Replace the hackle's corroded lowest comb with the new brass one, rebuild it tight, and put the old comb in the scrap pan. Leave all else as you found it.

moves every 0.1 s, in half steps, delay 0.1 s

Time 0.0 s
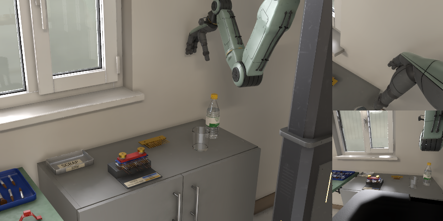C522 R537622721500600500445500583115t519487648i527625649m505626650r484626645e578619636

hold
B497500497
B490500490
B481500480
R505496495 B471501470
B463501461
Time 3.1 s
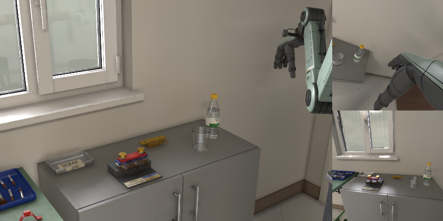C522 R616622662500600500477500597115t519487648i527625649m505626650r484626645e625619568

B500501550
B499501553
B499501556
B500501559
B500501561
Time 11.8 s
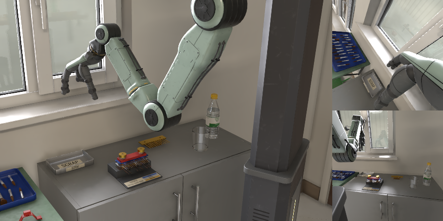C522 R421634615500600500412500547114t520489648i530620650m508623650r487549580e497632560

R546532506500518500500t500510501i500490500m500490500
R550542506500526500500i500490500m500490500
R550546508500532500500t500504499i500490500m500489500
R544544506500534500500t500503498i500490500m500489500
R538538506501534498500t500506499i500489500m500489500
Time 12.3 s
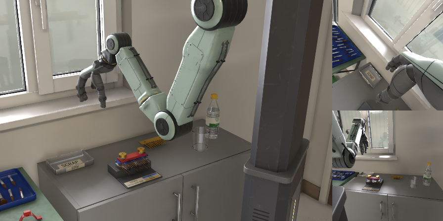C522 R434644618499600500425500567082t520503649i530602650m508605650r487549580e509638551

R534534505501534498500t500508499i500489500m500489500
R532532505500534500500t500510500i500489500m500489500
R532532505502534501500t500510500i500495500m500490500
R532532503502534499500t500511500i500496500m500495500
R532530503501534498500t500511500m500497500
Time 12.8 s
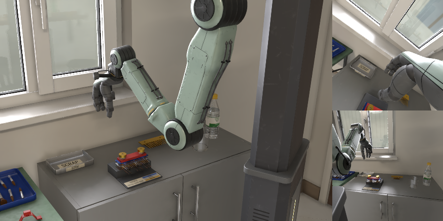C522 R444654619499600500451500587053t520516649i530587650m508588650r487549580e516641543

R530530504500534500500t500504499i500496499m500497499
R530530504500534500500t501521495i499488497m500487496r500500497
R530530504501534498500t500501500i501501500m500499500r500499500
R530530504501534498500t500498501i501503501r500500501
R532532505500534500500t499494502i501507501m500507502
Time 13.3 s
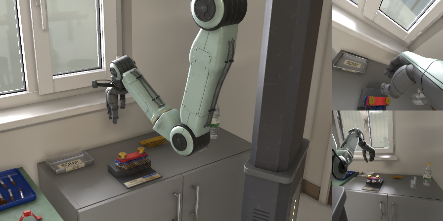C522 R452661620500600500480500598027t520533646i530579648m508579648r487548578e519642539

R532532505500534500500
R534532505501534498500i500501500
R536536506501534498500
R540540505500534500500
R548546507500534500500
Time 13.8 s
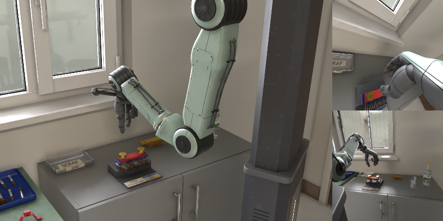C522 R461670621500600500513500599040t519527648i531586650m508586650r487549580e521643537

R552550508500532500500
R550556508501524498500
R544558506501516498500
R530544504
R516530500500502500500
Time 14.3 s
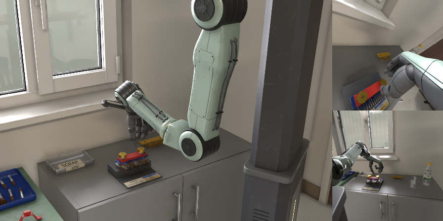C522 R475686623500600500539500592040t519527648i531585650m508586650r487549580e527644532

R504516499
hold
hold
R500500500
R500510500
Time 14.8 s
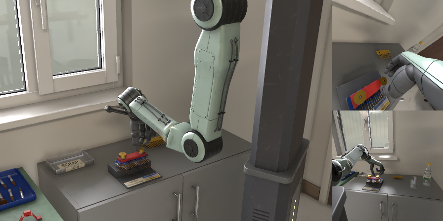C522 R476689623500600500539500592040t519527648i531585650m508586650r487549580e527644532

R500522500500498500500
R500524500
R500520500
R500512500
hold
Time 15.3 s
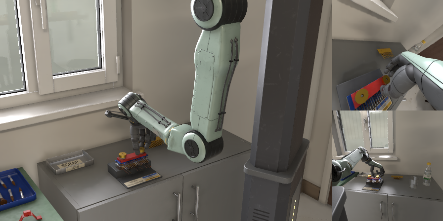C522 R476695623500600500538500593040t519527648i531585650m508586650r487549580e528644531

hold
Rt500501500i500499500m500499500
Rt500505500i500496500m500495500
Rt500508500i500492500m500492500
Rt500510500i500490500m500490500
Rt500504500i500496500m500497500
Rt500504499i499499499m500498499r500500498
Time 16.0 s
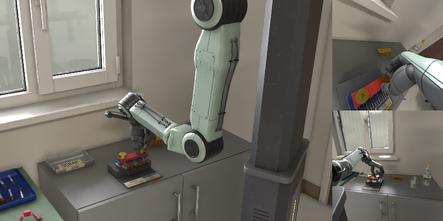C522 R476694624500600500538500593024t520535649i531577650m508578650r487549580e528644531

Rt501513496i499496498m500494497r500500496
Rt502522493i498491497m499489496
R500500500500496500500t501514496i499494499m499492497r500500496
R502500501500472500500t501514496i499493498m500492497r500500497
R502500501500448500500r500500497
R502500501500440500500t500516495m500492497r500500497
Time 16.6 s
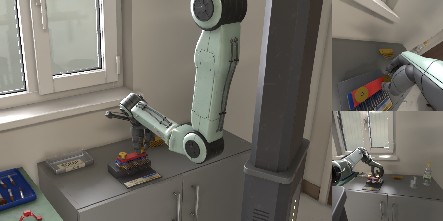C522 R476695623500600500524500597020t521537648i530576649m508577649r487549574e531644528

R502500501500440500500t500520494i499492498m499490497r500501497
R500498500502444501500t500522493i499490498m499489496r500501497
R502500501502448501500i499490497r500501497
R502500501499448502500r500501497
R502500501499448502500
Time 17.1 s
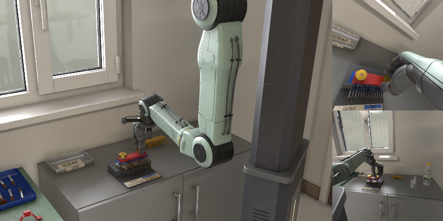C522 R476695623500600500470500595019t521537648i531575649m507576649r487550569e535644523

R502500501500450500500t500518494i499492497m500491496r500501499
R499500502500466500500t500508498i499497499m500496499
R496500505t500499500i500500501m500501500r500499501
R496500507i500501500r500499501
R495500509i500501500
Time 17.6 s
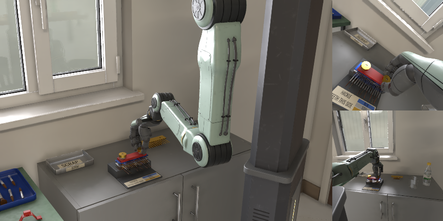C522 R476694624500600500443500582023t521534649i531575650m507576649r487550568e534644524

R493500509t500502500i500502500m500502500
R493500509t500501499i500503500m500503500
R493500511t499499499i500507500m500506500r500499502
R495502511t499498499i500507500m500507500r500499506
R502502521t498500499i500506500r500499507
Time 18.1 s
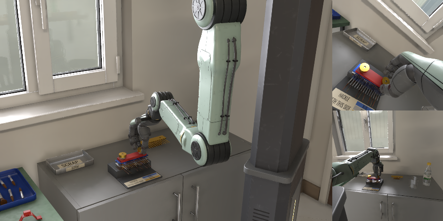C522 R475694626500600500443500582037t521526649i531581649m507582649r487549570e533644526

R511500534t498502499m501503500r500499507
R501500540r500500505
R483500539t499507499
R468500526t501509499
R457500507t504509500i500500501r500500501
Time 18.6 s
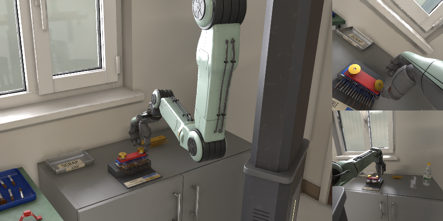C522 R475694634500600500443500582044t515522648i531585649m508586649r487549579e529644534

R459500483t506507500
R473500463t507502501
R495502457t507498501
R516504459t505494502
R532504474t502491502
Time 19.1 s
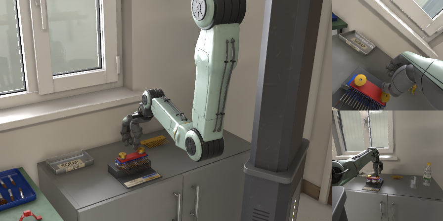C522 R468694629500600501442499582031t521536647i531585650m508586649r487548580e530644532

R541504493t498489502
R540504513t494489501
R530502533t490493500
R507500543t489500499
R484500541t492505499
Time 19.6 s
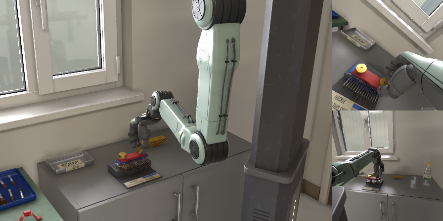C522 R476694629500600500443500582048t524519650i531585650m508586649r487548580e532644528

R468498526t496508499
R457498505t500509500
R461498483t504509500
R472500465t509507500
R494504455t511501501
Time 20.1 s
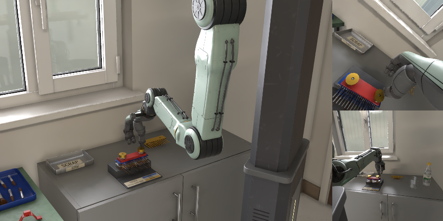C522 R468693633500600501442499582034t511532647i531585650m508586649r487548580e529644534

R514506456t510495502
R533506472t506489502
R542504489t501485502
R534504497t495485502
R518502503t490489501
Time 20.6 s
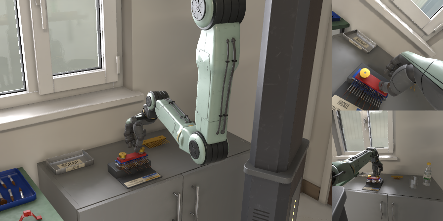C522 R473694626500600500443500582039t529528648i531585650m508586649r487548580e533644527

Rt491495500
Rt494500500
Rt498504500
Rt500506500
R502500507
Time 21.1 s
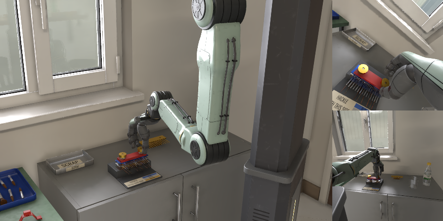C522 R475694626500600500443500582044t518522649i531585650m508586649r487548580e533644527

R510500524t501505499
R508500538t501506499
R493498542t500508499
R476498535t501510499
R460498518t504511499
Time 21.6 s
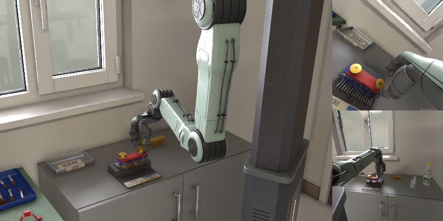C522 R475694633500600500443500582044t516522649i531585650m508586649r487548580e530644533

R456498494
R466500472t507504500
R484502460t506499500
R505502458t504495501
R526500468t501494501
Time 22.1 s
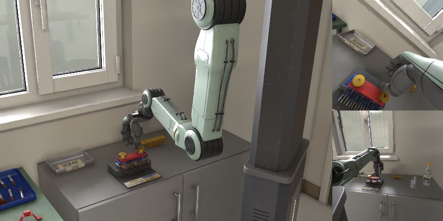C522 R468694629500600500443500582031t522536647i531585650m508586649r487548580e530644531

R540502484t499491502
R542502505t496490502
R534502526t491490501
R518500540t489496500
R496498545t490502499
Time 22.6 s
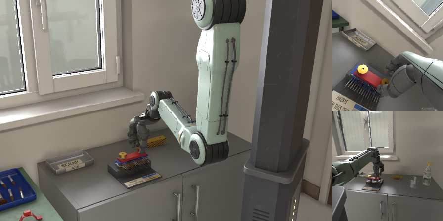C522 R476694628500600500443500582047t524519650i531585650m508586649r487548580e532644529

R475498537t494507499
R462498518t498509499
R458498495t502510499
R466498474t507508500
R482502460t511503501
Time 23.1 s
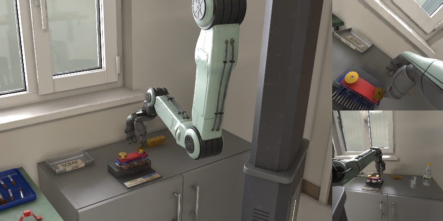C522 R469693634500600500443500582036t510530647i531585650m508586649r487548580e529644534

R504504455t511497502
R525504463t508491502
R540504482t503487503
R543504503t498486502
R535502524t493487502
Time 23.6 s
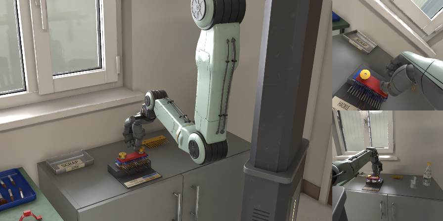C522 R472693626500600500443500582036t529530649i531585650m508586649r487548580e532644527

R520500541t490494500
R496498545t490501500
R476498535t493506499
R462498517t498509499
R458500495t502509499
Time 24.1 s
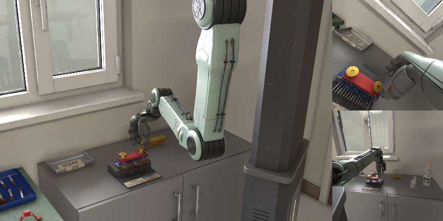C522 R473694634500600500443500582047t514520649i531585650m508586649r487548580e529644535

R468500474t505506500
R484500460t509501501
R506502456t508495501
R527504464t505491502
R540504482t500489502
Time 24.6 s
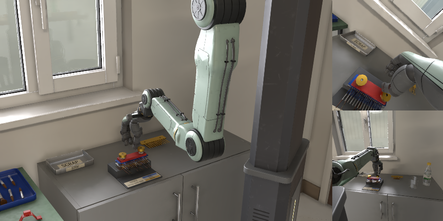C522 R468693628500600500443500582032t522535647i531585650m508586649r487548580e530644531

R540502497t497492501
R531500492t495496500
R519500484t496500500
Rt498502500
Rt499503500
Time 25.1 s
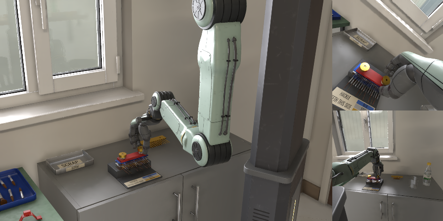C522 R477693624500600500443500582043t520523649i531585650m508586649r487548580e534644524

R500502500
hold
hold
R502500501
Rt500504500i500496500m500498501
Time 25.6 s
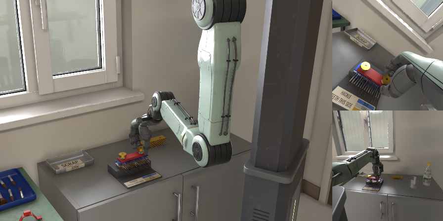C522 R477694624500600500443500582041t520526649i531585650m508586649r487548580e534644524

Rt500508500i500493500m500495501
Rt500510499i500490499m500491500
Rt500506500i500494500m500490500
Rt500505500i500494500m500494500
Rt500500499i500499500m500499500
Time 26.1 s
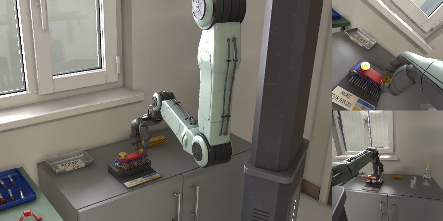C522 R477694624500600500443500582024t520534649i531577650m508578650r487548580e534644524

Rt500505498i499498499m500498498r500500499
Rt501509497i499496498m499496497r500500496
Rt501511497i499495498
Ri499494499m500495499r500500496
Rm500495499r500500497
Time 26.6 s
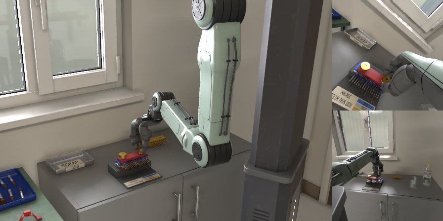C522 R477694624500600500443500582021t520536648i531576650m508576649r487549576e534644524

Ri499494498r500500497
Rt500510498r500501497
Rm500494498r500501497
R500496500t501511498r500501497
R500492500r500501497
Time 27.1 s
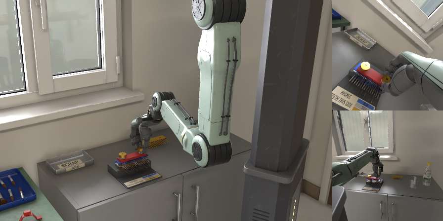C522 R477694624500600500443500582021t519536648i531575650m508576650r487550571e534644524

R500486500
R500484500r500501498
R500488500
R500492500
hold
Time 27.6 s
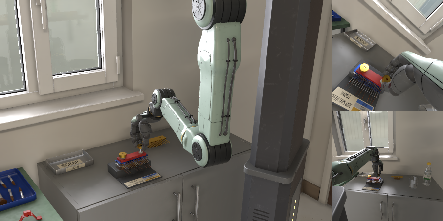C522 R477691624500600500443500582021t519535649i530575649m508576650r487551568e534644524

hold
R495488505
R487478511
R468480524
R451488536
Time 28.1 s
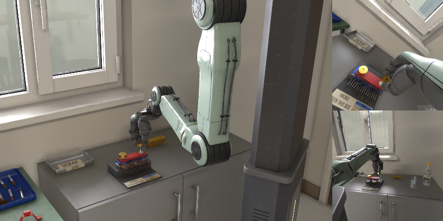C522 R475687625500600500443500582021t519535649i530575649m508576650r487551568e532644528

R443498540
R443510540
R446530539
R451548536
R453564537
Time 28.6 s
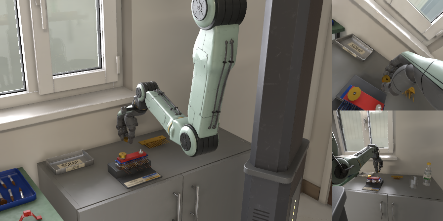C522 R459691637500600500443501582021t519535649i530575649m508576650r487551568e523643542

R453574535
R464572525
R479564515
R490550506
R498536499
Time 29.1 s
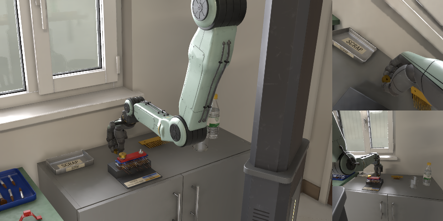C522 R450708644501600499443501582021t519535649i530575649m508576650r487551568e517640550

R502524499
R502516501t501509498i500496499m500496498r500501500
R500508500t500503500i500499500m500499500r500501500
Rt500499500i500501500m500501500r500499500
Rr500499500
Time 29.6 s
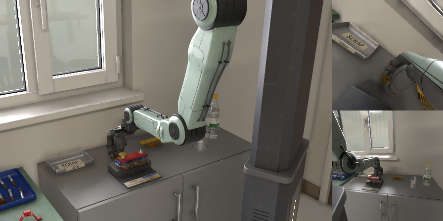C522 R450715644500600500443500582023t519535649i531576650m508577650r487552568e517640551

R500500500t500499500i500501500m500501500
Ri500501500m500501500
Rt500497500i500503500m500503500
Rt500493500i500507500m500507500r500499503
Rt500493499i500507500m500507499r500499506
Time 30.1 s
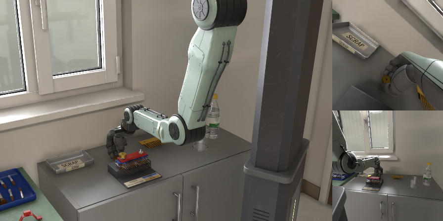C522 R450715644500600500443500582028t519532649i531579650m508580650r487551568e517640551

Rt500496500i500505500m500505500r500499506
Rr500499507
Ri500501500r500499506
hold
Rr500500502
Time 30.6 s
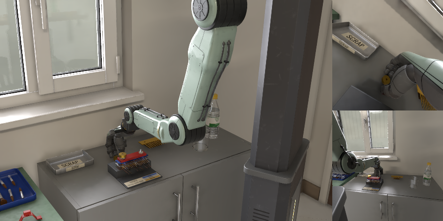C522 R450715644500600500443500582040t519526649i531585650m508586650r487548578e517640551

Rr500500501
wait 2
R501486498
R502468494
R505448483500504500500
R508432471500510500500
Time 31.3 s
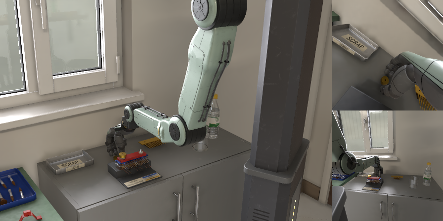C522 R450710643500600500443500582040t519526649i531585650m508586650r487548579e518641548

R512426466500520500500
R513432462498530499500
R510442463498534499500
R509450467499536498500
R508458471499536498500
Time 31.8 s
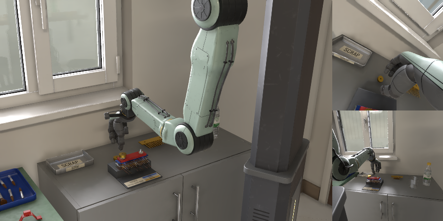C522 R453692633499600500465499594040t519526649i531585650m508586650r487548579e522643539

R507466473500536500500
R507480473500536500500
R507492473499536498500
R507498473499536498500
R507500473498536499500
